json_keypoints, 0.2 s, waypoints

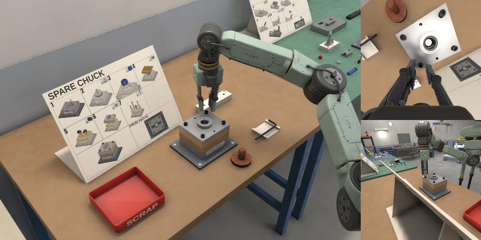R 787 5 133, 0 0 -100, 48 88 0, 24. Base. Camera 81 730 880, 59 -51 -63, -66 -75 -1
{"arm": {"points": [787.3, 5.3, 253.0, 776.8, -14.1, 133.0, 798.0, 24.6, 133.0]}, "base": [0.0, 0.0, 0.000]}

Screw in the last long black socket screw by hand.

{"arm": {"points": [778.0, 5.3, 253.0, 778.1, -16.8, 133.0, 778.3, 27.4, 133.0]}, "base": [0.1, -0.1, 0.000]}
